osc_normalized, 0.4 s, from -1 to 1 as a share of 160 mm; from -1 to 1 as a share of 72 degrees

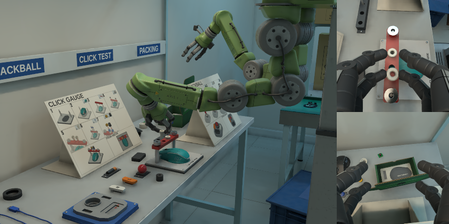R 603 -351 365, 67 -6 -74, -9 -100 0, 74, tips 18 -45 146, 18 45 147, -18 45 147, -18 -45 147. L 486 172 146, 0 -67 -74, -100 0 0, 17, tips 19 16 147, 18 -16 147, -18 -17 147, -18 17 147. Base. Camera -142 1380 562, 43 -86 -25, -89 -45 1

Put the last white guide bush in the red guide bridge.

[0.000, 0.000, 0.000, 0.000, 0.000, 0.000, -0.18, 0.000, 0.000, 0.000, 0.000, 0.000, 0.000, 0.000, 0.000, 0.000, 0.000, 0.000, 0.000, 0.003, -0.101, -0.087, 0.000, 0.000, 0.000, 0.74, 0.000, 0.000, 0.000, 0.000, 0.000, 0.000, 0.000, 0.007, 0.000, 0.000, 0.000, 0.000, 0.000, 0.000, 0.000]
